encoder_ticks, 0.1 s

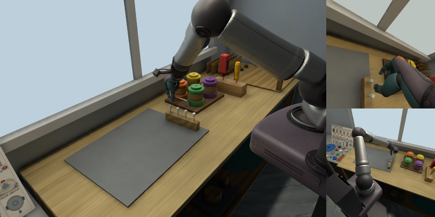R joints -49 59 -49 93 -112 -18 159, 641 117 136, 0 -1 -100, 98 -22 0, 18, tips 15 23 124, 16 70 125, 6 44 74, -9 40 66, -21 39 59. Torso joints 731. Base. Camera -215 655 645, 76 -43 -49, -52 -85 -5
1494,2717,1486,3106,773,1844,3862,18,15,23,124,16,70,125,6,44,74,-9,40,66,-21,39,59,731,0,0,2048

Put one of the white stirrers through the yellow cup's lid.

1488,2746,1488,3102,820,1851,3843,15,15,26,124,15,67,125,6,44,73,-10,40,65,-21,39,59,732,0,0,2048
